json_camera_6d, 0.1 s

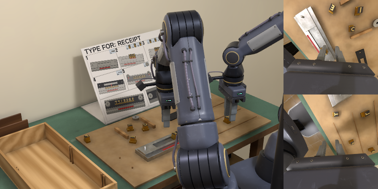R 303 71 1468, 2 90 43, -25 -41 87, 29. L 82 92 1472, 2 90 43, -12 -42 90, 29. Base. Camera 803, -2 -90 -43
{"right": {"position": [0.303, 0.071, 1.468], "rotation": [-0.967, 0.125, -0.222, -0.254, -0.414, 0.874], "gripper": 0.029}, "left": {"position": [0.082, 0.092, 1.472], "rotation": [-0.993, 0.065, -0.100, -0.118, -0.424, 0.898], "gripper": 0.029}, "base": [0.000, 0.000, 0.000]}

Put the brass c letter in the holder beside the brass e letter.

{"right": {"position": [0.303, 0.071, 1.468], "rotation": [-0.967, 0.125, -0.222, -0.254, -0.413, 0.874], "gripper": 0.029}, "left": {"position": [0.055, 0.084, 1.496], "rotation": [-0.922, -0.147, 0.358, 0.386, -0.404, 0.829], "gripper": 0.029}, "base": [0.000, 0.000, 0.000]}
